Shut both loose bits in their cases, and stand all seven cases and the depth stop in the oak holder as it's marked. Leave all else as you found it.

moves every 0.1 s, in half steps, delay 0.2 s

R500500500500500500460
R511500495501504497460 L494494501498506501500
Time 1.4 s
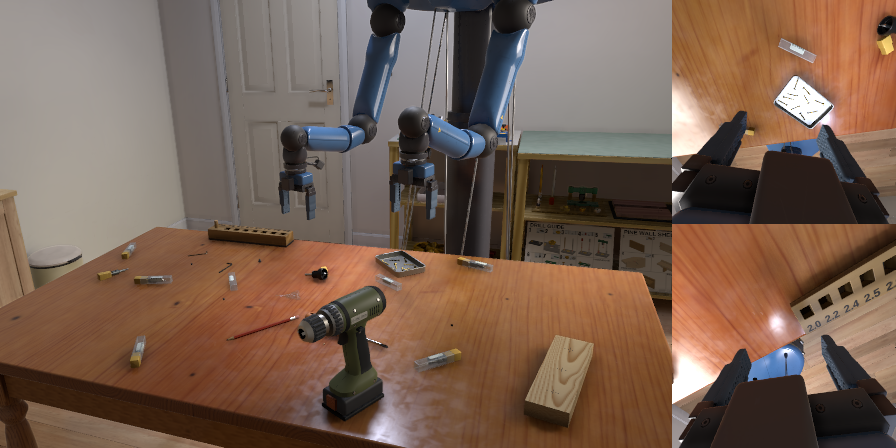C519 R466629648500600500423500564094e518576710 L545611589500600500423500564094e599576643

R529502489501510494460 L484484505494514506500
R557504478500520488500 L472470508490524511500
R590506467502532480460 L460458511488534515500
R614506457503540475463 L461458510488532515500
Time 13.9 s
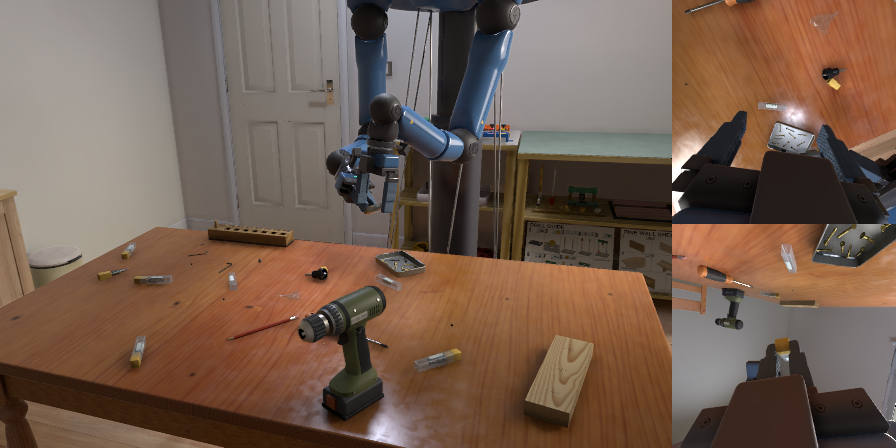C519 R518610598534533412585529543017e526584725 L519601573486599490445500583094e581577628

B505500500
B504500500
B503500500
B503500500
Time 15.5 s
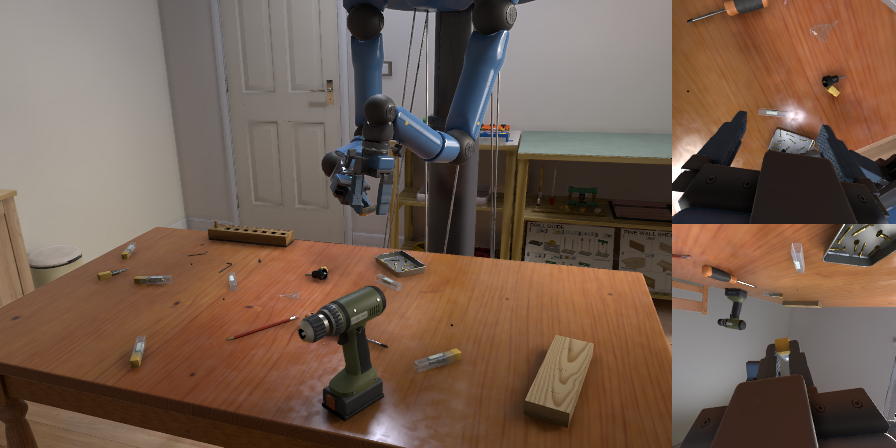C519 R515610595534533412585529543017e524584722 L516601570486599490445500583094e578577625

B504500500
B504499500
B505499500
B505500500
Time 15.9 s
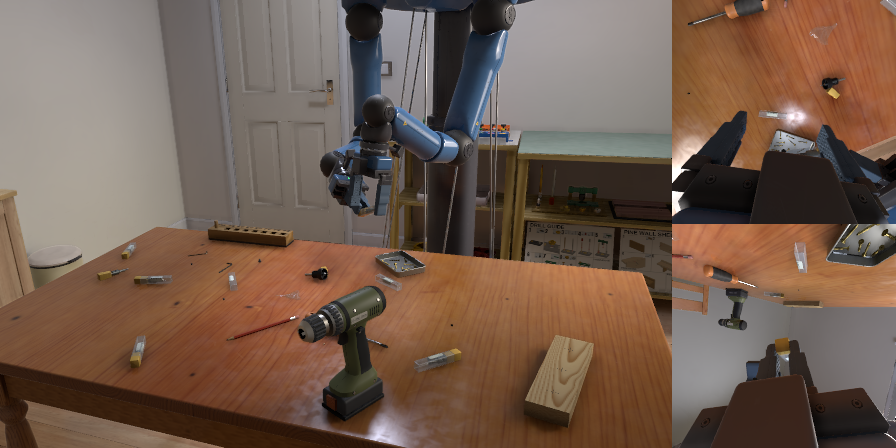C519 R513610594534533412585529543017e522584720 L515601569486599490445500583094e577577623

B505500500
B504500500
B504500500
B504500500
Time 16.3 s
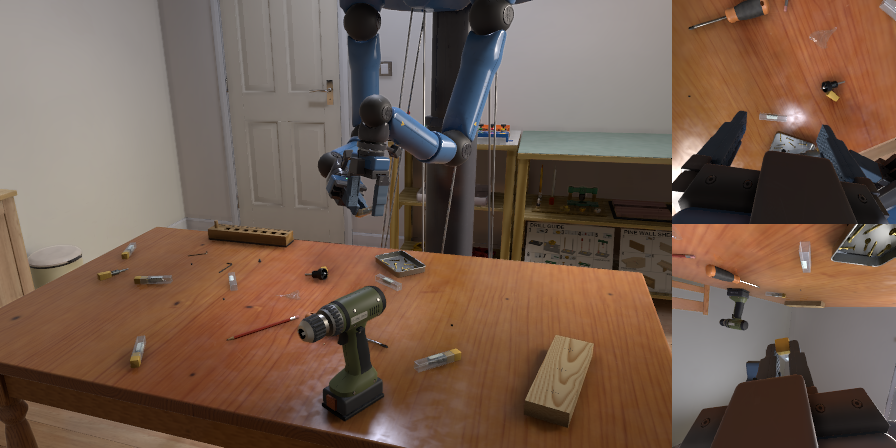C519 R512610592534533412585529543017e521584719 L513601567486599490445500583094e575577622

hold
B502500500
hold
hold
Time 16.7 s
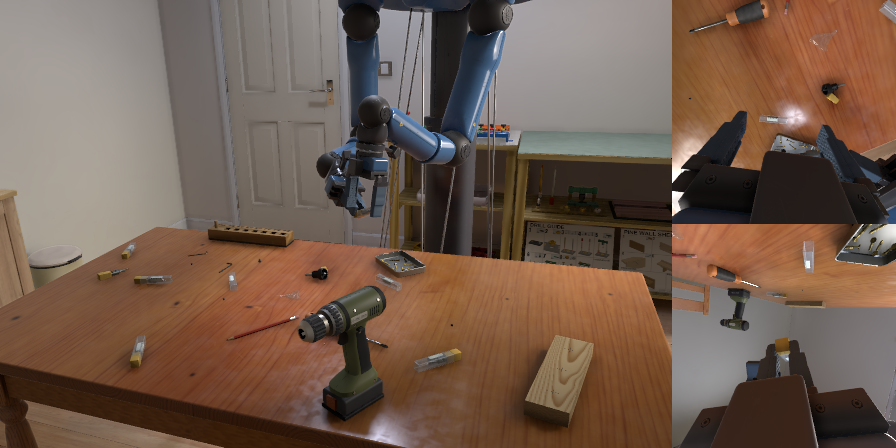C519 R511610591534533412585529543017e520584718 L512601566486599490445500583094e575577621

hold
R500500500 L500500500
R500510500e500512500 L500510500e500512500
R500526500e500528500 L500526500e500528500
R500542500e500540500 L501542502e501540502
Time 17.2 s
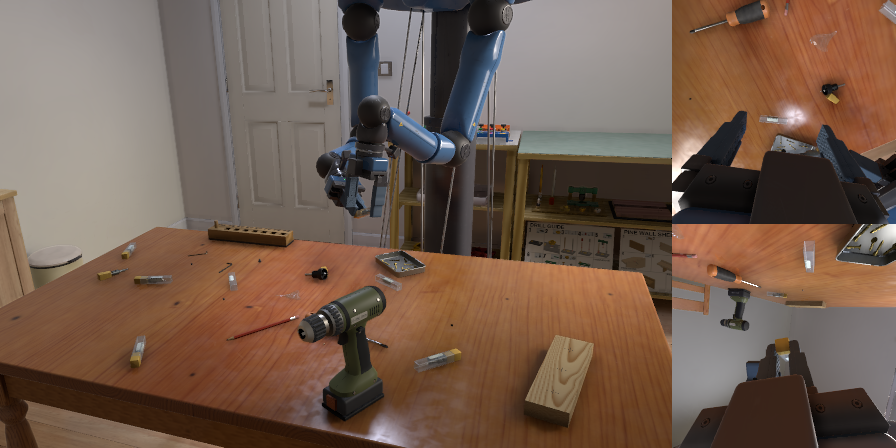C519 R511610591534533412585529543017e520585718 L512602566486599490445500583094e575577621

R500550500e500542500 L500550500e502544503
R500550500e500542500 L500550500e501542502
R500542500e500540500 L500542500e500540500
R500534500e500540500 L500536500e500540500
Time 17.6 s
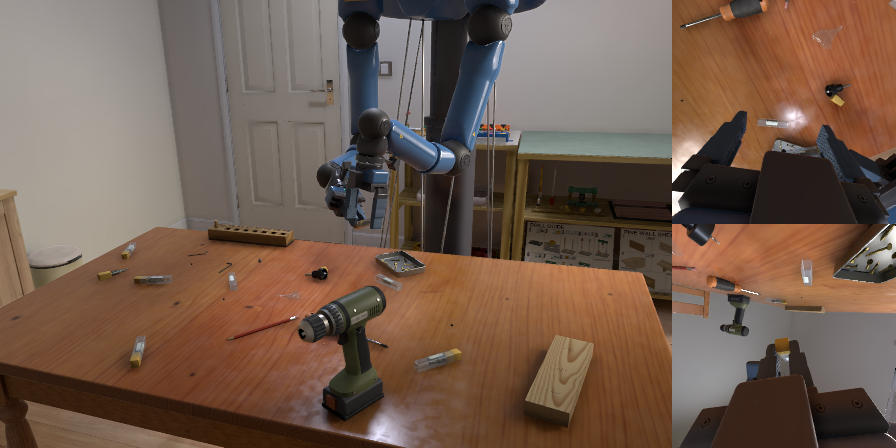C519 R511620591534533412585529543017e520594718 L512612566486599490445500583094e575587621

R501524502e501540502 L500526500e496538498
R501510502e501524502
R500502500
hold
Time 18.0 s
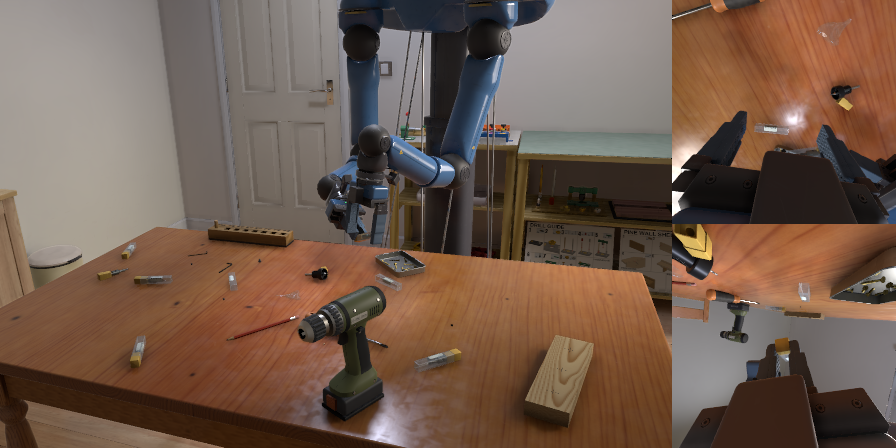C519 R511627591534533412585529543017e520602718 L512619566486599490445500583094e574594621

hold
hold
R488500510506500506500
R472498523512498511500
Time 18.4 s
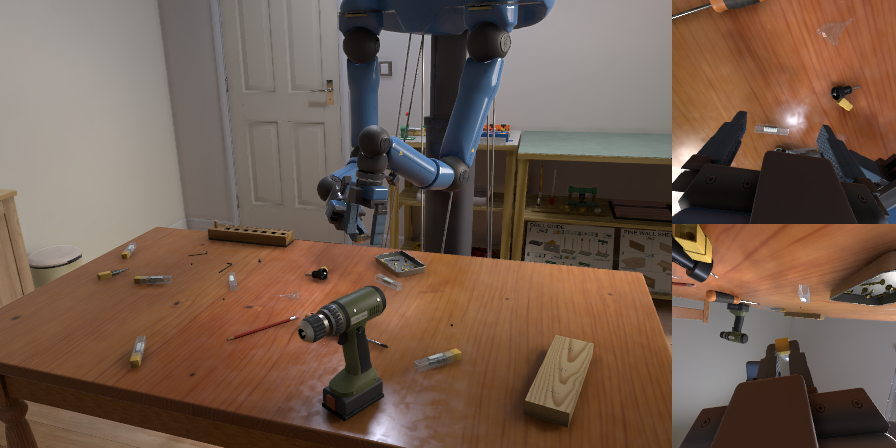C519 R511627591534533412585529543017e520601718 L512618566486599490445500583094e574594621

R447496540524496523500
R426496558535496533500
R408494572542496540500
R398492578546494544500
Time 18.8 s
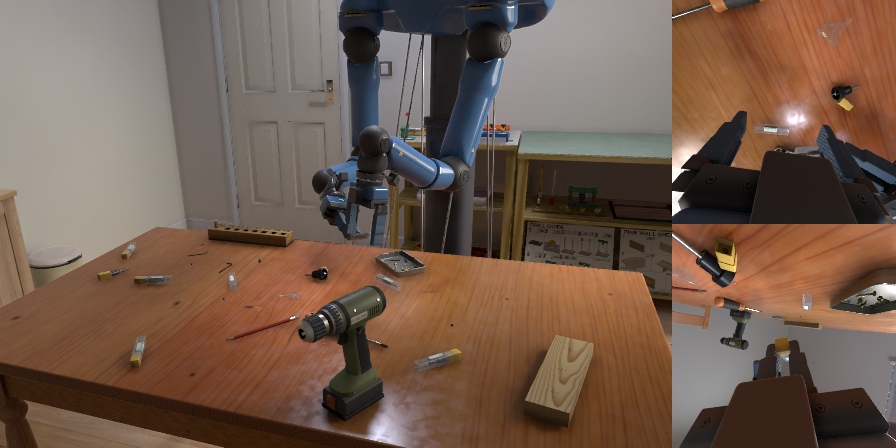C519 R502626598530548418580534549017e521601718 L512618566486599490445500583094e574594621

R392492580549494545500
R393490581548494543500
R394488583548494543500
R392486584549494545500
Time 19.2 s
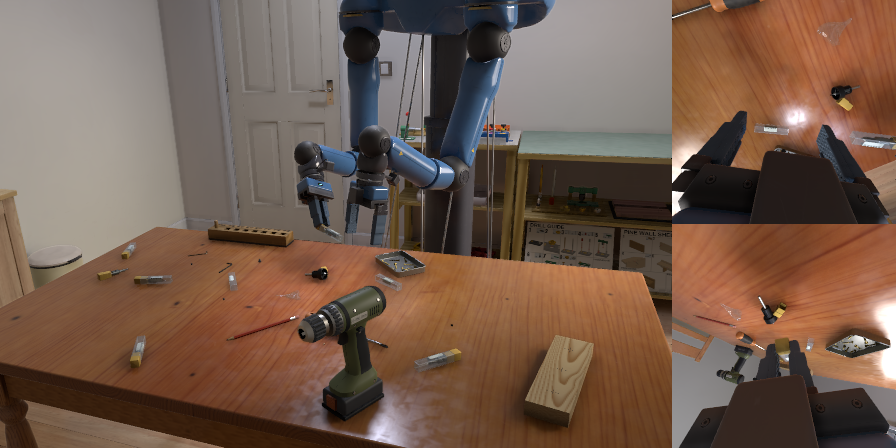C519 R480625615512579440566539565017e517601711 L512618566486599490445500583094e574594621

R391484582549494545500
R391482582549494545500
R391480582549494545500
R391478582549494545500
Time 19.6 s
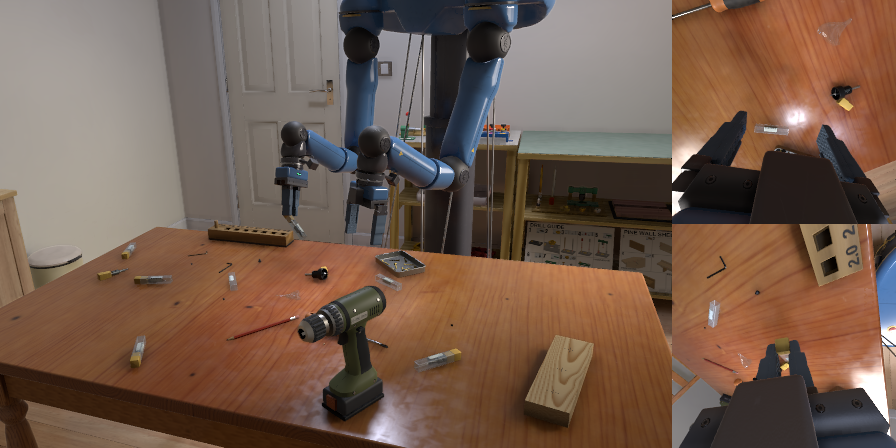C519 R456622633485595472550532580017e510601704 L512618566486599490445500583094e574594621

R391476582548494546500
R393476581548494546500
R405476574544494541500
R418480561537494533500
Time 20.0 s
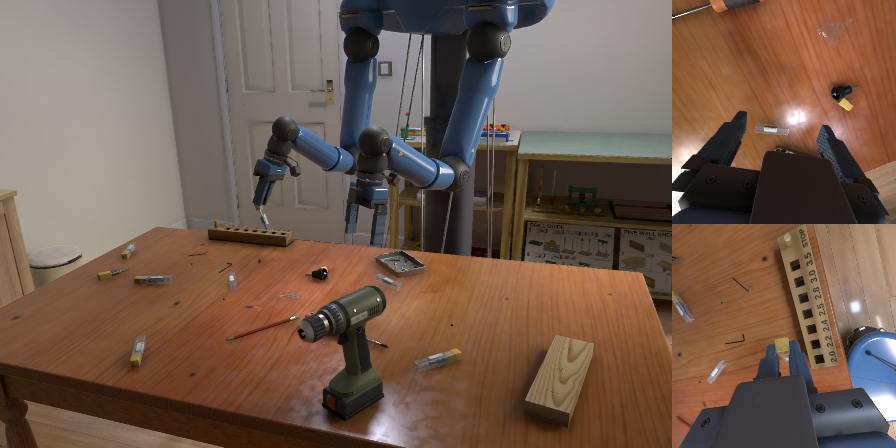C519 R432617651454589504539516591017e508600702 L512618566486599490445500583094e574594621

R441500542528496525500
R465520524517496515500
R484528512508498509500
R496526505
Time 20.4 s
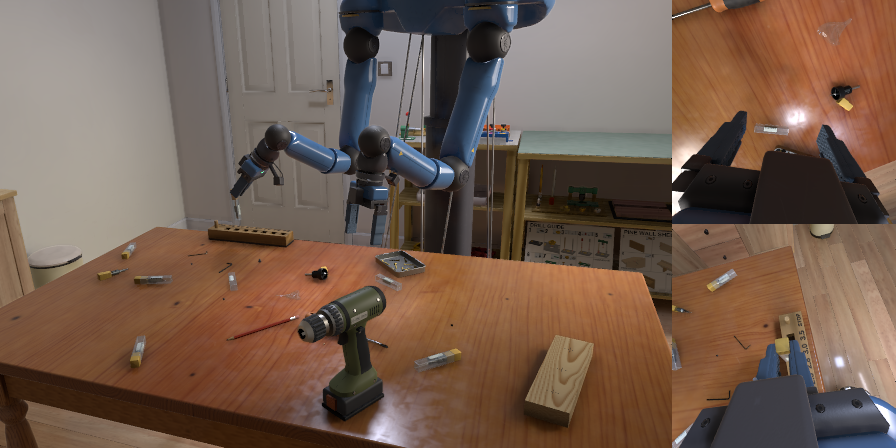C519 R417616662435573522534501594017e508600703 L512618566486599490445500583094e574594621

R502516499
hold
hold
R500500500
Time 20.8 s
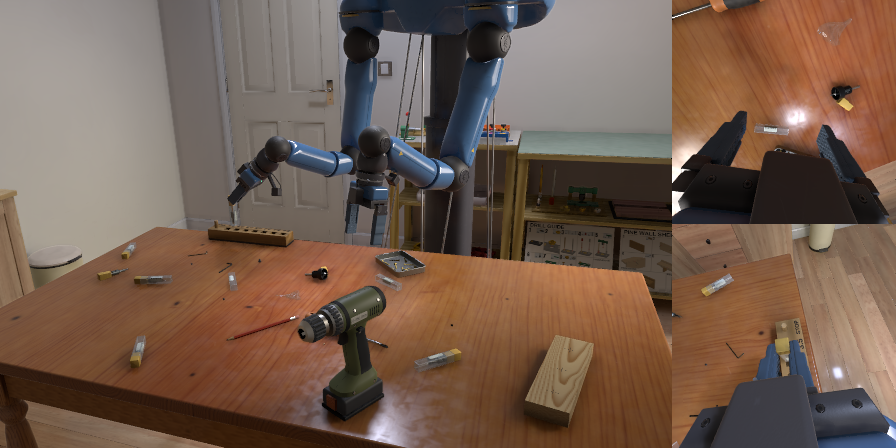C519 R415620663433571523533500594017e509600704 L512618566486599490445500583094e574594621

hold
R504506500
R511512498500498500500
R508514497
R502512499
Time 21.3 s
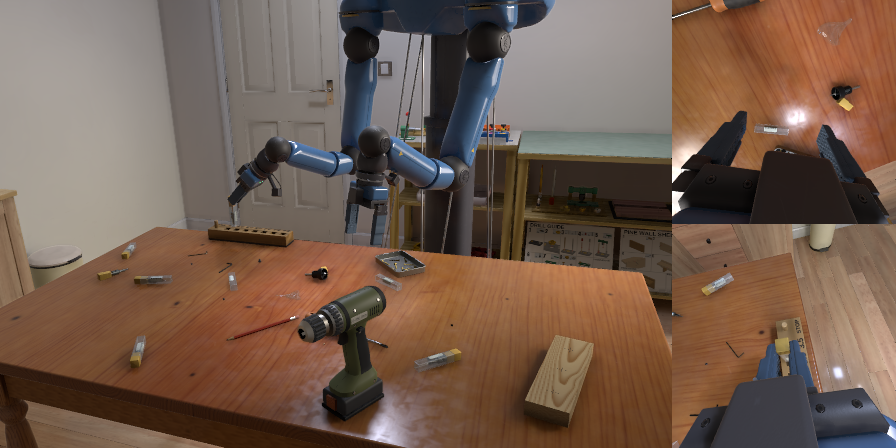C519 R416621663433571523533500594017e510601705 L512618566486599490445500583094e574594621

R500516500
R501518502
R501516502499500498500
hold
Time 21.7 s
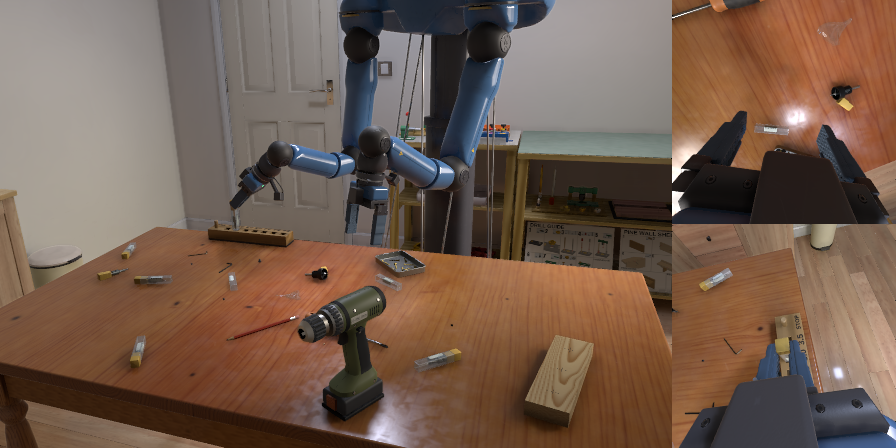C519 R417623663433570523533501595017e510601705 L512618566486599490445500583094e574594621

hold
hold
hold
hold
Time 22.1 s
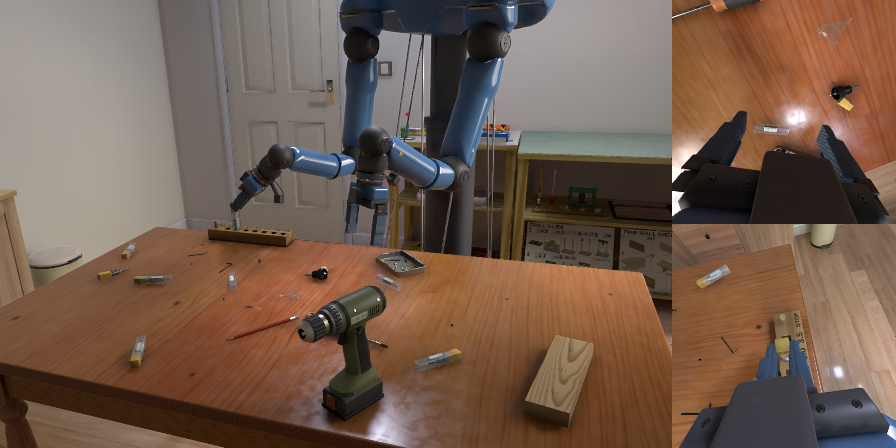C519 R417626663434572522533500595017e510601705 L512619566486599490445500583094e574594621

hold
R500498500
R500498500
hold
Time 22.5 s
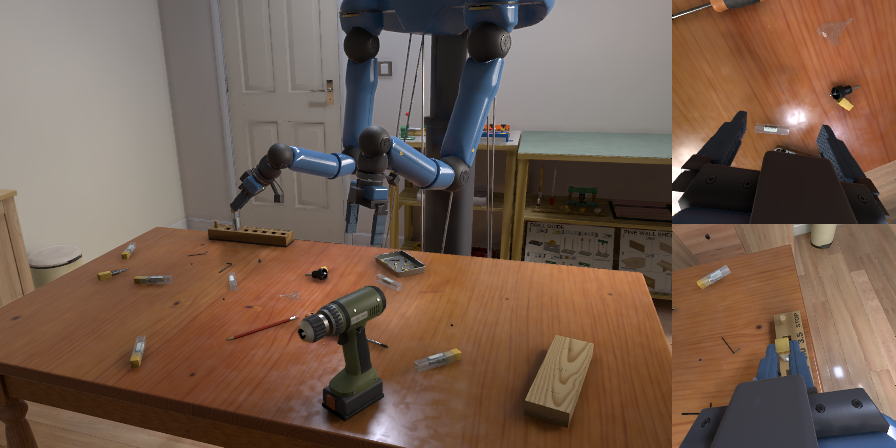C519 R417625663433571522533501595017e510601705 L512618566486599490445500583094e574594621

hold
R503512501
R501524502
R500522500501500502500
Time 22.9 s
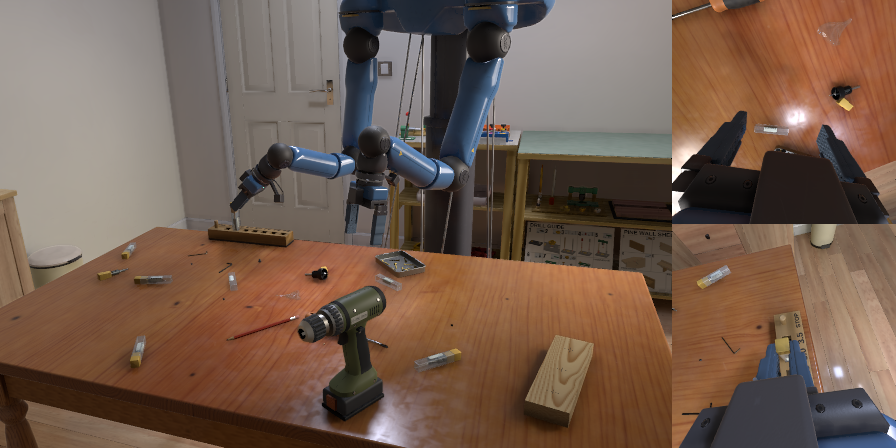C519 R417625663433571522533501595017e511601706 L512618566486599490445500583094e574594621

R500514500500500500510
R500506500500500500505
hold
hold
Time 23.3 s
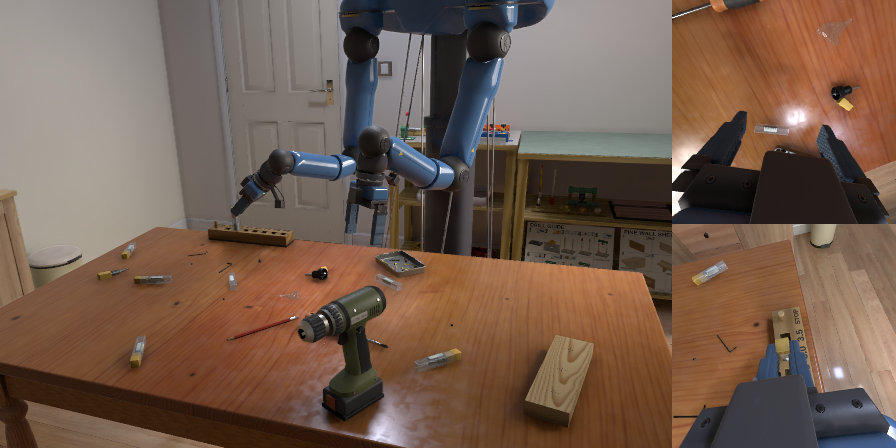C519 R417630663433571523533501594017e511601706 L512618566486599490445500583094e574594621

hold
R500500500
R502498499 L503502501500498500500
R510488496 L511512503501490502500
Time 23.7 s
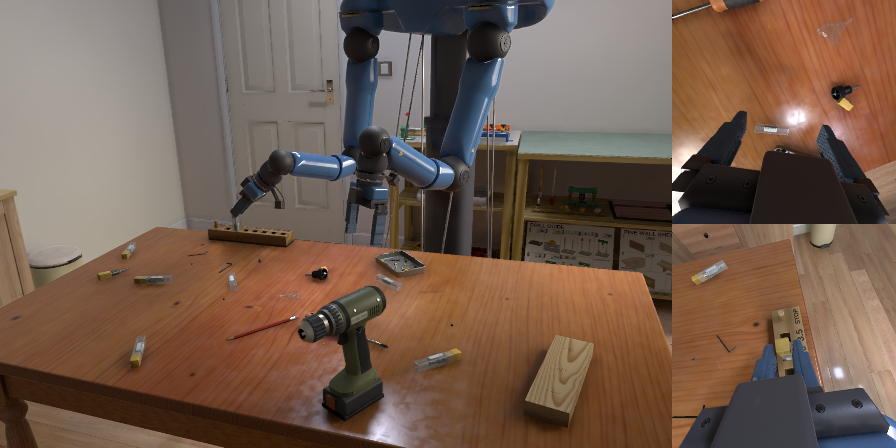C519 R417630663433571523533500594022e511601706 L512618566486599490445500583094e574594621

R522478493 L523526507502478503500
R531470490 L537544510501464506500
R537464484502496499500 L547556511503454508500
R545468470505482497500 L541546509503460508500
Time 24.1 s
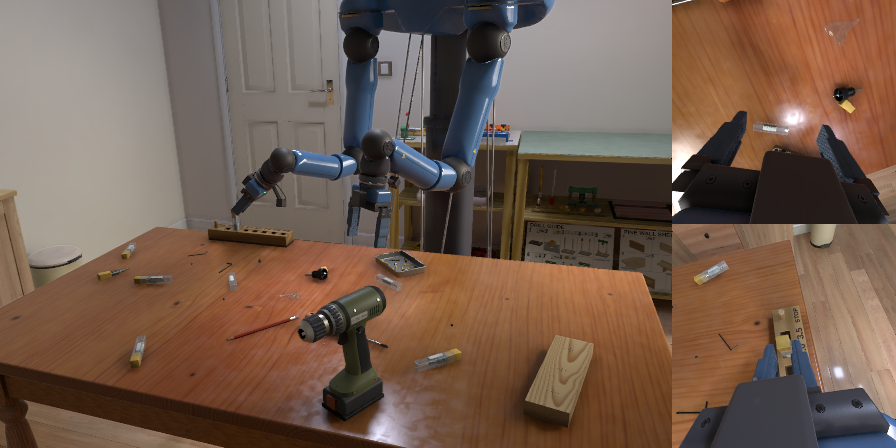C519 R420627662433571523533501595022e512601707 L516623567486598490435498576094e580596625

R550478452510466496520 L526530507503474505500
R549494439513448494500 L511514503501488502500
R548508430516436492500
R549514427518432491500
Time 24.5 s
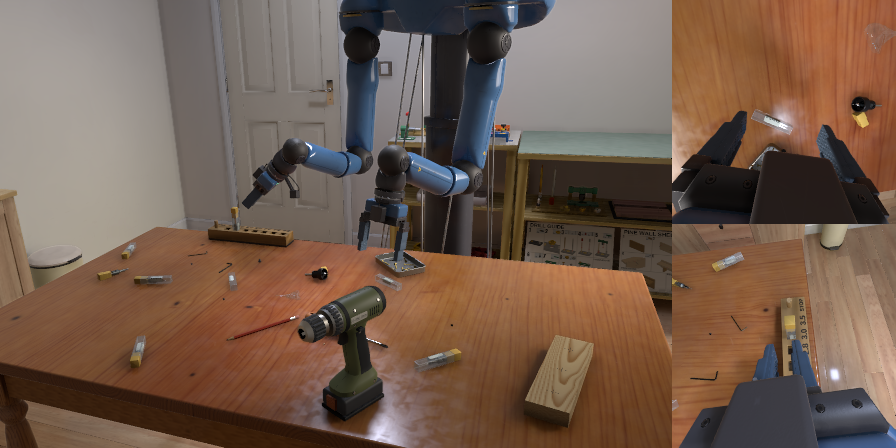C519 R430621653431571514514495599022e515601709 L523632569484598488418494557094e587599630

R548514425515430490500
R550514426515430490500
R553514427516430492500
R553514427518430491500
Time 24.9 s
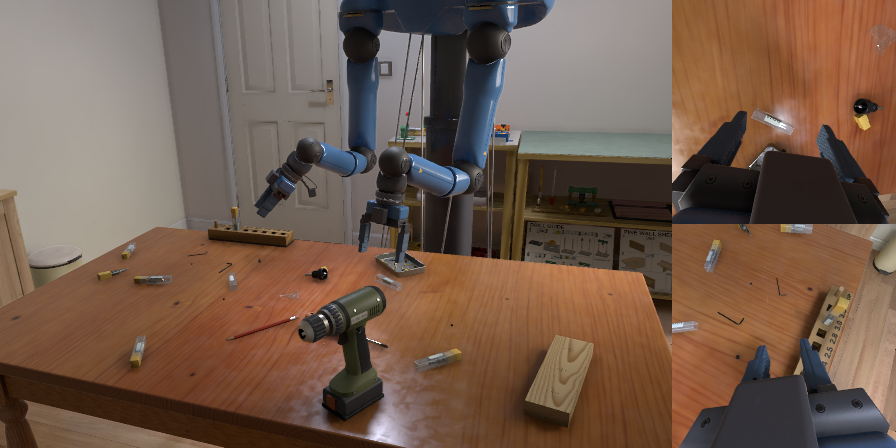C519 R441624637436576488463483591042e517601711 L523632569484598487418494557094e586599630

R552516429518430491500
R554516431517430489500 L500500500
R555514430515430490500
R556514432516430492500
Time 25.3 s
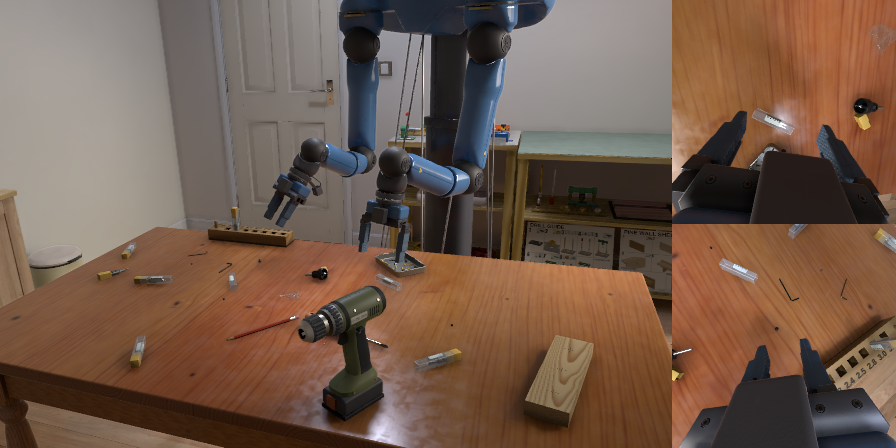C519 R453627622453582469421476556042e515601708 L523632569484598487418494557094e586599630

R555514433516432492500
R556514434518432491500
R557512436518430491500
R555512437517430489500
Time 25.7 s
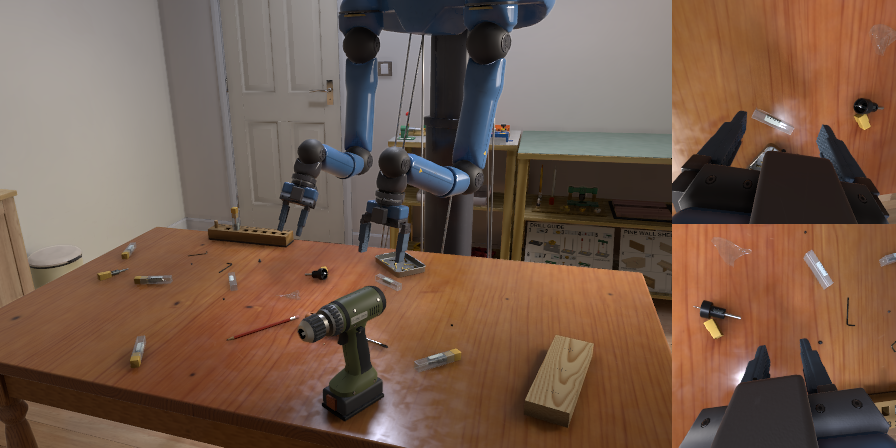C519 R466630607477589461403477506042e511600697 L523632569484598487418494557094e586599630

R556512439517430489500
R556512439516430492500
R553512441516432492500
R550510448516438492500
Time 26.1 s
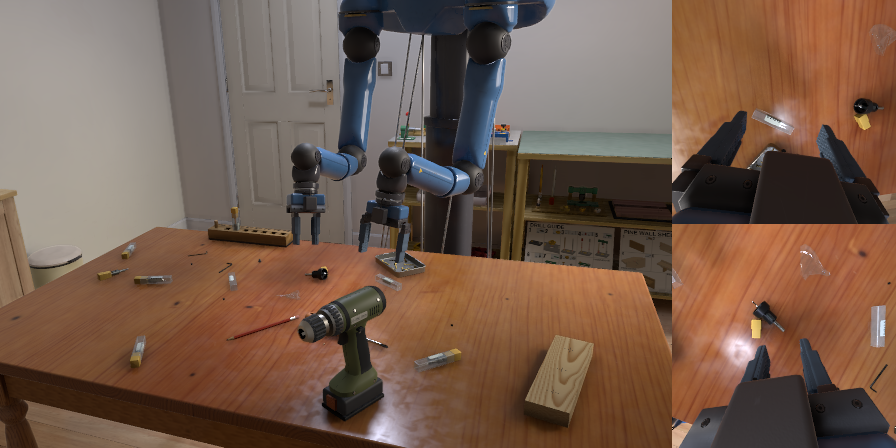C519 R478634593503595469413487452042e506594681 L523632569484598487418494557094e586599630

R542508455512446493500
R530506469508460495500
R517504482505476497500
R507500493502490499500
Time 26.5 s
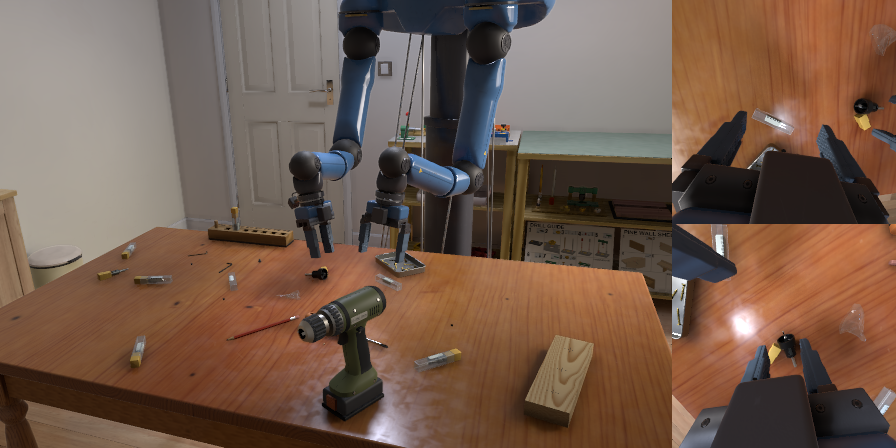C519 R489636582519597484442498418042e503586666 L523632569484598487418494557094e586599630

hold
hold
hold
hold
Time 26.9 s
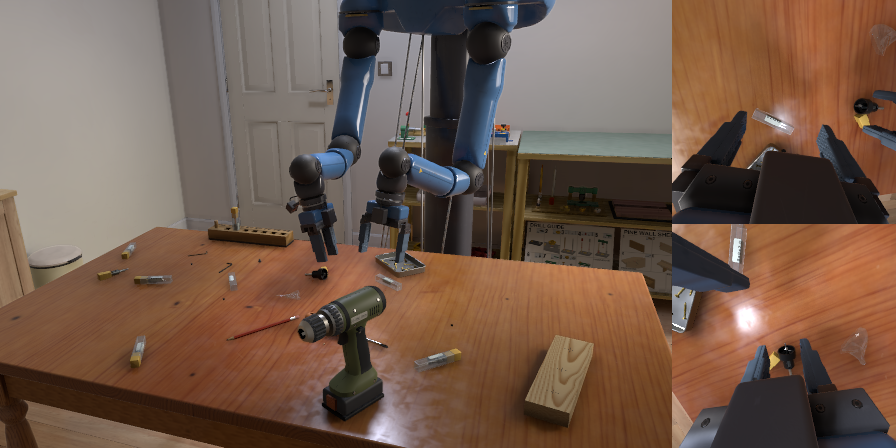C519 R490636580521597488448500414042e503585664 L523632569484598487418494557094e586599630

hold
R500502500
R497502499
hold
R500500500
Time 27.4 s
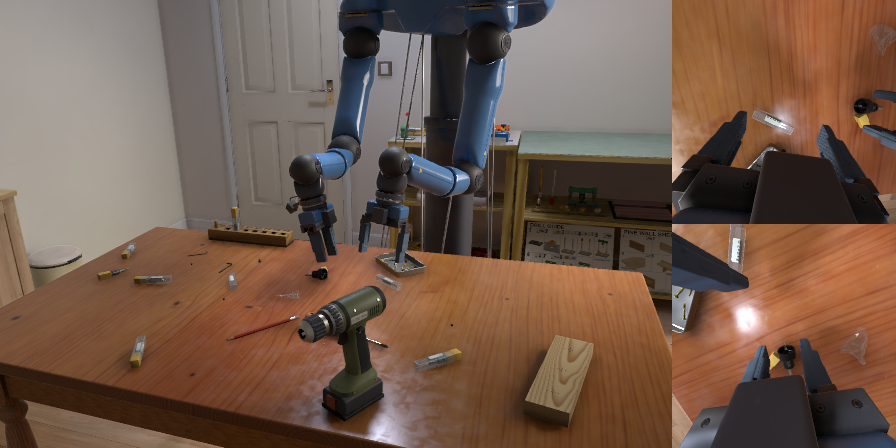C519 R490637580521597487448500415042e502585664 L523632569484598487418494557094e586599630

hold
hold
R501510502
R501522502
R501536502500502500500
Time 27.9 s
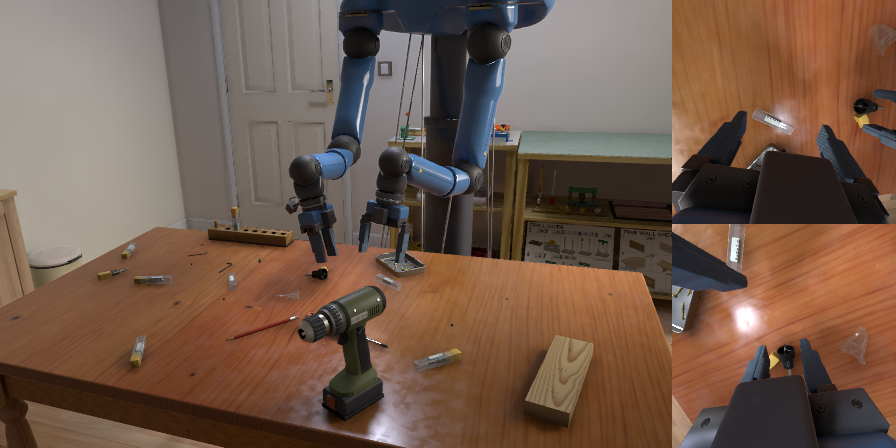C519 R490638580521597487448500415042e502585664 L523632569484598487418494557094e586599630

R501544502
R501542502
R499534503
R495524503
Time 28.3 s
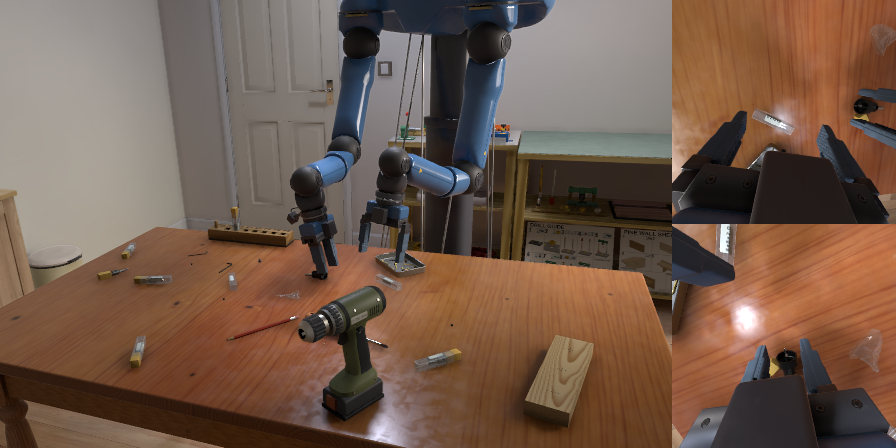C519 R490646581521597487447500415042e503585664 L523632569484598487418494557094e586599630

R490514506
R488506507
R489502509
R492500505
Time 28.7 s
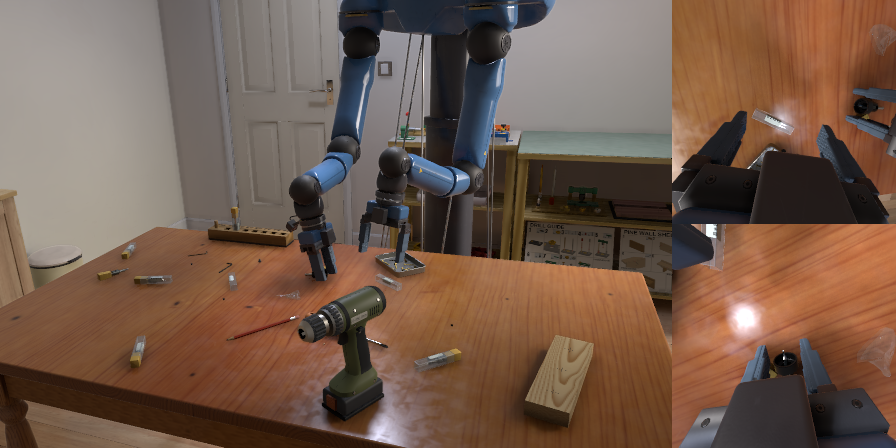C519 R488650582521597487447500415042e502585665 L523632569484598487418494557094e586599630

R497500502
hold
R500500500501500502460
R500500500501500502460
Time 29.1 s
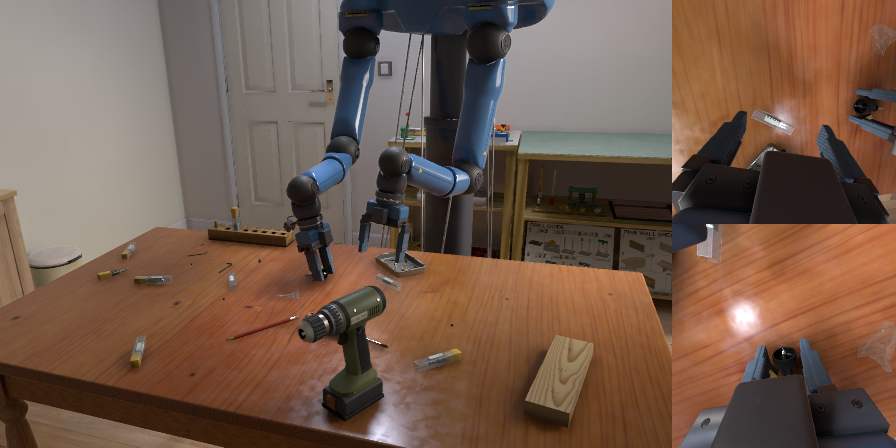C519 R487650582521597487447500415042e502585665 L523632569484598487418494557094e586599630

R501498502500500500460
hold
R500500500500500500490
R499500498500500500490
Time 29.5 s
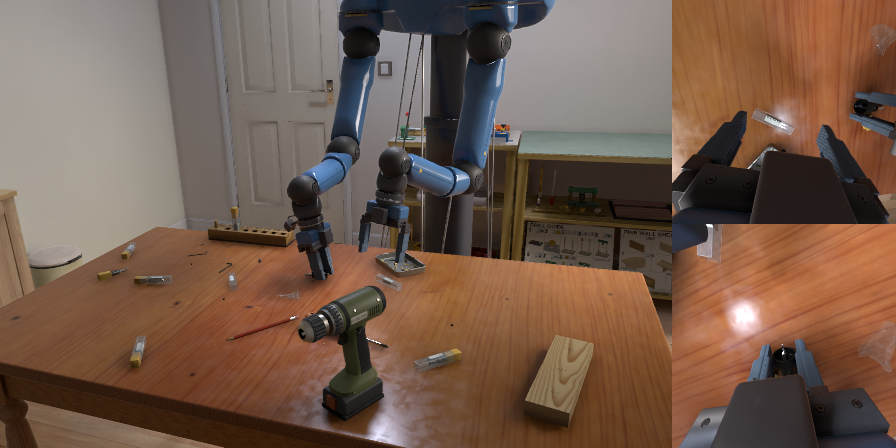C519 R487650583520597487447500415030e502586665 L523632569484598487418494557094e586599630

R500500500500500500490
hold
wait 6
R500486500504500507500 L500500500500500500460
R498470501508500514500 L500500500500500500460
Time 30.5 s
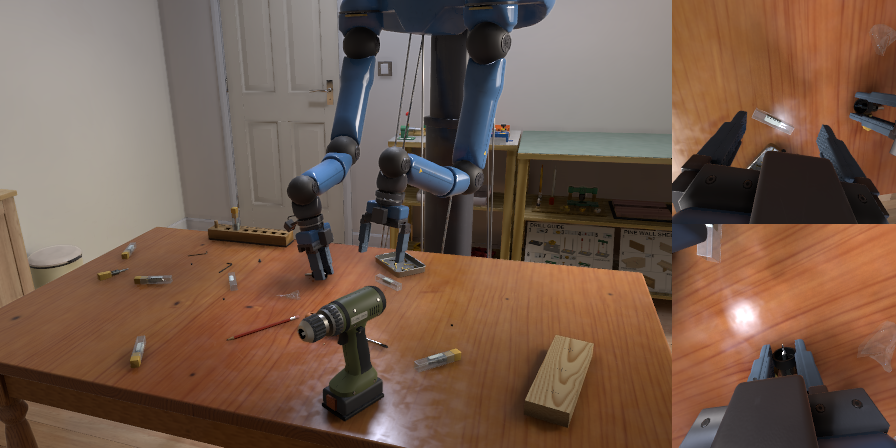C519 R487650582520597487447500415030e502585665 L523632569484598487418494557094e586599630

R496454500512500519500 L500498500500500500460
R488448500515500524500 L499498503502498499500
R464454499511498521500 L486502508508492497500
R435464498507496515500 L470506516517482494460
